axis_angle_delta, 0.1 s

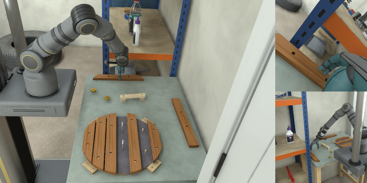R 405 264 57, 0 0 -100, 13 99 0, 56, tips 12 4 104, 18 73 105, 3 74 105. Base. Camera 379 -878 759, 9 81 -58, 100 -6 7

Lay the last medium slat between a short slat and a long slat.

position: -0.9 4.3 -1.7; rotation: -0.01 0.00 1.00 7.0; gripper: 5.7; thumb: 0.0 0.0 0.0; index: 0.0 0.0 0.0; middle: 0.0 0.0 0.0
base: 0.0 0.0 0.0
